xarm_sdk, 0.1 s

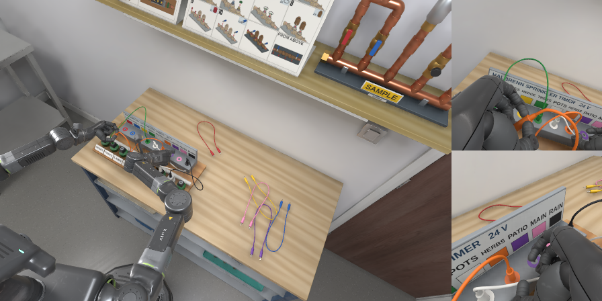R 672 -86 940, 64 18 -74, 26 -97 -1, 17, tips 17 24 107, 17 69 108, 7 43 74, -10 41 63, -21 39 59. L 645 104 1043, 11 -81 -58, -99 -13 -2, 0, tips 18 -36 106, 19 -56 108, 6 -45 63, -10 -43 56, -22 -42 50. Base. Camera 1 -389 2035, 56 0 -83, 16 -98 10
right.set_servo_cartesian([671.9, -86.0, 940.0, -179.3, -42.0, 14.4])
right.set_gripper_position(151)
right.move_thumb(16.9, 24.2, 106.7)
right.move_index(16.9, 69.3, 108.1)
right.move_middle(6.5, 43.2, 74.0)
right.move_ring(-10.0, 40.8, 63.4)
right.move_little(-21.2, 39.2, 59.1)
left.set_servo_cartesian([644.8, 103.6, 1043.3, -178.2, -54.7, -84.1])
left.set_gripper_position(0)
left.move_thumb(18.3, -35.5, 105.8)
left.move_index(18.6, -56.1, 107.7)
left.move_middle(6.3, -44.6, 62.9)
left.move_ring(-10.0, -43.1, 56.1)
left.move_little(-21.9, -41.7, 50.5)
base.move(0.0, 0.0, 0.0)

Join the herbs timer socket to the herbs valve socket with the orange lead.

right.set_servo_cartesian([658.1, -89.7, 977.8, -179.4, -41.8, 14.4])
right.set_gripper_position(130)
right.move_thumb(16.8, 26.1, 106.7)
right.move_index(17.4, 67.9, 108.4)
right.move_middle(6.5, 43.3, 74.2)
right.move_ring(-10.0, 40.8, 65.4)
right.move_little(-20.6, 39.1, 59.4)
left.set_servo_cartesian([646.3, 87.3, 1048.2, -178.7, -60.0, -76.8])
left.set_gripper_position(2)
left.move_thumb(19.6, -45.6, 101.6)
left.move_index(21.6, -45.2, 99.9)
left.move_middle(6.3, -44.7, 62.8)
left.move_ring(-10.2, -42.5, 56.0)
left.move_little(-21.6, -41.7, 50.4)
